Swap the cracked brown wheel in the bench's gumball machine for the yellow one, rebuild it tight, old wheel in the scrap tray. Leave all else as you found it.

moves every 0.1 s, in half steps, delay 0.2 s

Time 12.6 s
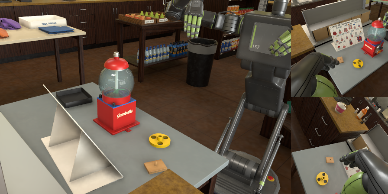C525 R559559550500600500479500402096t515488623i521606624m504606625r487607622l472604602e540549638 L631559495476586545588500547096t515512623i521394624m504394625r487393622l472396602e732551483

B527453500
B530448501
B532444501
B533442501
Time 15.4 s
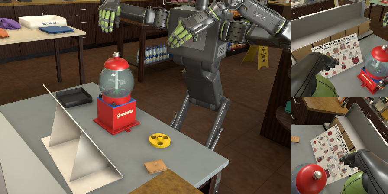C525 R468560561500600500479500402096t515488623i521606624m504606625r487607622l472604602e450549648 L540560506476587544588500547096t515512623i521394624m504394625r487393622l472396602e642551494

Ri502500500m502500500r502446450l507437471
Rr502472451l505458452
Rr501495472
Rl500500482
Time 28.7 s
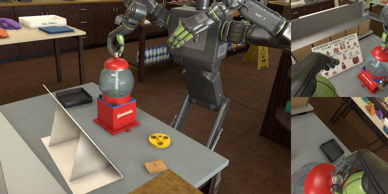C525 R473587551500600500412500548017t516531624i524563625m506562624r490541562l479539556e473509607 L540560506476586544588500547096t515512623i521394624m504394625r487393622l472396602e642551494

R504500505499388498500e443550600
R505500504497388500500
R505500504497392500500t500524490i497486495r499501498l500501499
R505500504497396500500
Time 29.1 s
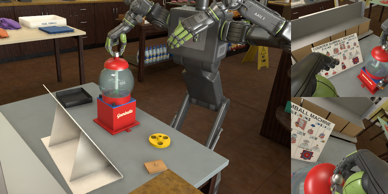C525 R472587552500600501406500467017t516532624i524564625m506564625r490541559l479539553e462516626 L540560506476586544588500547096t515512623i521394624m504394625r487393622l472396602e642551494

R505498504497404500500
R504498502499412498500t502523491m499486494r500501498l500501499
R504498502499418498500
R503498500496418498500
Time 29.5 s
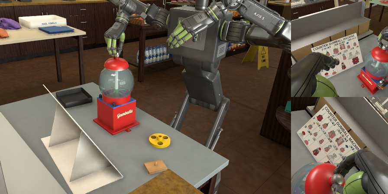C525 R472587552499600500448500415017t514532623i523564625m506564625r490541557l479540552e454531646 L540560506476587544588500547096t515512623i521394624m504394625r487393622l472396602e642551494

R503498500497418500500e486552501
R502498499500416500500e480560480
R500498500500410500500e480560460
R500498500498404501500t504524491i499487496r500501500l500501500
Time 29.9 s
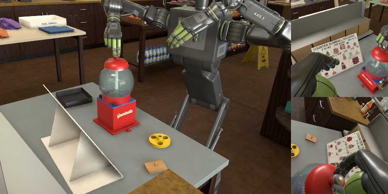C525 R472587552499600500516500401017t514532624i523563625m506564625r490542556l478541551e452541651 L540560506476587544588500547096t515512623i521394624m504394625r487393622l472396602e642551494

R503498500498398501500
R503498500498402501500
R503498500500438500500
hold
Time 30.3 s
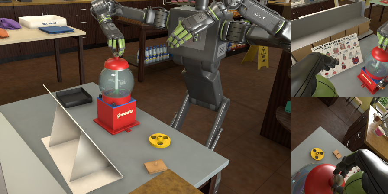C525 R472587552500600500577500436017t515531624i524563625m506563624r490543556l478542551e449550640 L540560506476587544588500547096t515512623i521394624m504394625r487393622l472396602e642551494

hold
hold
R504498502500504503500t501518494i498491497m500492496
R504498502500510503500t500505499i499497499m500498499
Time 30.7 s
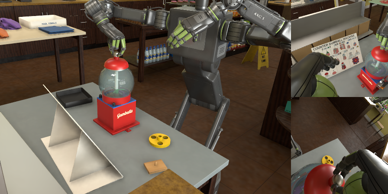C525 R472587552501600500591499459017t515531624i524562625m506563624r490543556l478542551e448551633 L540560506477587544588500547096t515512623i521394624m504394625r487393622l472396602e642551494

R504498502500522500500t500499500i500501500m500501500
R503498500500536500500t501497500i500504500m500503500
R501498502500566500500m500503500
R502498503500592500500e508488567
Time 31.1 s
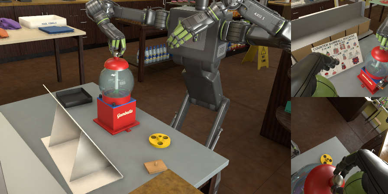C525 R473587552500600500588500452019t514529624i524563625m506563624r490543556l478542551e448551635 L540560506476587544588500547096t515512623i521394624m504394625r487393622l472396602e642551494

R504498505500596500500
R504496502500590500500t500499500r500499502l500499502
R503498500500584500500r500498503l501498502e507482522
R503498500499584498500l501498502
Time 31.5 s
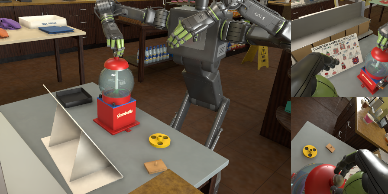C525 R472587552500600501553501415024t515527624i524566625m506566624r490543556l478542551e450549647 L540560506476587544588500547096t515512623i521394624m504394625r487393622l472396602e642551494

R504498502502586499500l500500502
R504500502502590499500r500500501l500500501
R501498502502594499500e502462446
R501498502503600500500m500499500
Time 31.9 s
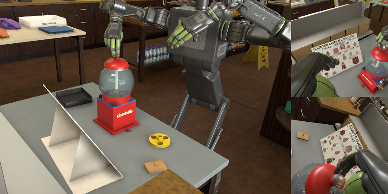C525 R473587552500600501483501402026t515526624i524566625m506567625r490541559l478540553e451545649 L540560506477587544588500547096t515512623i521394624m504394625r487393622l472396602e642551494

R501498502503608500500e513444403
R501500502501612502500e524438392
R498498501501614502500m500498500
R498496501503614500500m500499500e542446399
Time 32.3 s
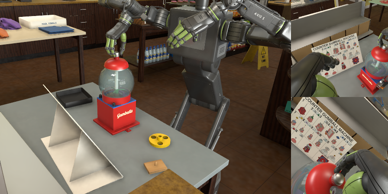C525 R473587552500600500420501440027t515526624i524567625m506568625r490541560l478540554e452536634 L540560506477587544588500547096t515512623i521394624m504394625r487393622l472396602e642551494

R500498503502612499500r500500501l500500501e557434410
R500496503500614500500m500501500r500500502l500500502e562436423
R500496503501614502500i500501500r500500503l501499504e558454431
R498496501501604502500r500500503l501499504e545476444
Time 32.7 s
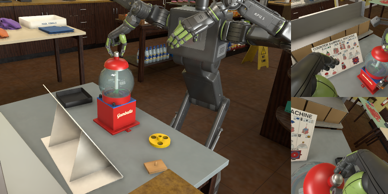C525 R473587552500600500402500520025t515526624i524567625m506566625r490541560l478540554e461523613 L540560506477587544588500547096t515512623i521394624m504394625r487393622l472396602e642551494

R498498501500588500500
R500500503500576500500r500500502e520496470
R498500504500562500500m501501500l500500501e538474474
R500496503497532500500
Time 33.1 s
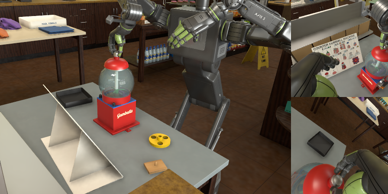C525 R473587552499600501438499578027t515526624i524568625m506567625r490541563l479539558e470517601 L540560506476586544588500547096t515512623i521394624m504394625r487393622l472396602e642551494

Rr500499501
R500498503500500500500
Rr500499501
hold
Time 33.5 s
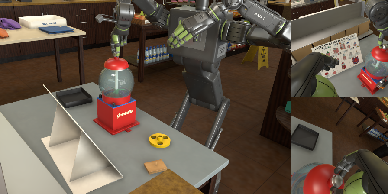C525 R473587552500600500469500595027t515526624i524568625m507568625r490541565l479539559e475513598 L540560506476586544588500547096t515512623i521394624m504394625r487393622l472396602e642551494

Rt500504500i500497500m500496500
R501498504500498500500
R501498504500494500500t500504500i500497500m500496500
R501498504500490500500t500499500i500497500m500496500
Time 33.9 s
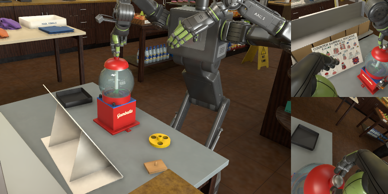C525 R473587551500600500469500595026t515526624i524567625m507567625r490540566l479539559e475513598 L540560506476586544588500547096t515512623i521394624m504394625r487393622l472396602e642551494

R501498504499484498500i500497500m500496500e504492502
R501498504499474498500i500497500m500499500
R500500503500454500500t500505499i499500500m499499499
R500500503500422500500t501516496i499496498m499495497r500501498l500500498
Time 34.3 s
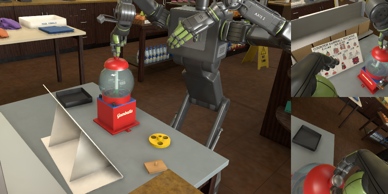C525 R473587552500600500462500592022t515526624i524563625m507563625r490540566l479539559e475512598 L540560506476586544588500547096t515512623i521394624m504394625r487393622l472396602e642551494

R501498502498398501500t502524493i498491497m499490496r500500497l501500497
R501498504497390500500t501525491i498488496m500489495
R502498506499390498500t501525491i498487496m500488495r500500497l501501497e457512572
R502498506500390500500r500500497
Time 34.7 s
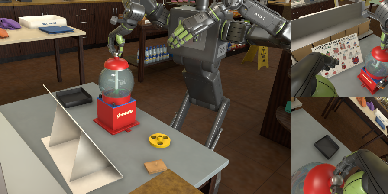C525 R473587552500600500426500568019t516529624i523563625m506562624r490540565l478539558e474510605 L540560506476586544588500547096t515512623i521394624m504394625r487393622l472396602e642551494

R502500503499388498500t500524491m499487494l500500498
R505500504499388498500r500500497l500500498
R505500504497390500500e446574605
R505500504497394500500t499523491i498486495r500501497l500501498
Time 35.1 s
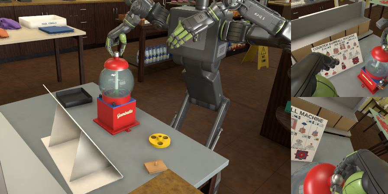C525 R472587552500600500402500481017t517531624i523563625m506562625r490540561l479540555e464514622 L540560506476586544588500547096t515512623i521394624m504394625r487393622l472396602e642551494

R505498504499400498500
R507498502499408498500
R507498502497416500500r499501499l500501499
R504496502497418500500
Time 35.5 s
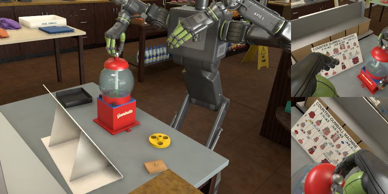C525 R472587552499600500445500416017t515532623i523564625m505562625r491541558l479541552e455529643 L540560506477587544588500547096t515512623i521394624m504394625r487393622l472396602e642551494

R503496500499418498500
R503496500499420498500r500501499e485550494
R503496500499416498500e481562474
R501498502500408500500e481558454
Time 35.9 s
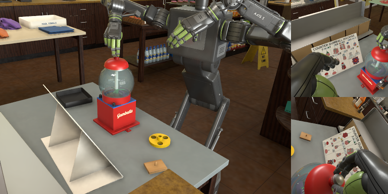C525 R472587552498600500498500400017t514531623i523563625m505563625r490542557l478541552e453539651 L540560506477587544588500547096t515512623i521394624m504394625r487393622l472396602e642551494

R501498502501402502500
R501498502501396502500
R503498500500412500500
R503498500499452498500
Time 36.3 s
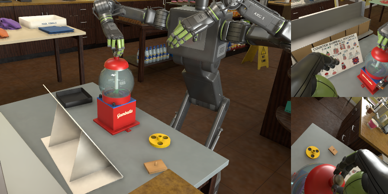C525 R472587552500600500560500420017t514531624i523562625m505562625r490542556l478542551e449550642 L540560506476587544588500547096t515512623i521394624m504394625r487393622l472396602e642551494

hold
hold
hold
R501498502501504502500t501514496i499493498m501493497
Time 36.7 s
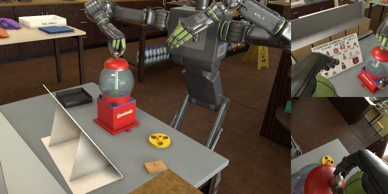C525 R473587552501600500591499459017t514530624i523562625m505562624r490542556l478542551e448551633 L540560506477587544588500547096t515512623i521394624m504394625r487393622l472396602e642551494

R501498502500510500500t500501500i500499500m500499500
R501498502498522501500t500498500i500502500m500502500
R501498502498536501500t500497500i500504500m499503500
R501498504500564500500i500503500
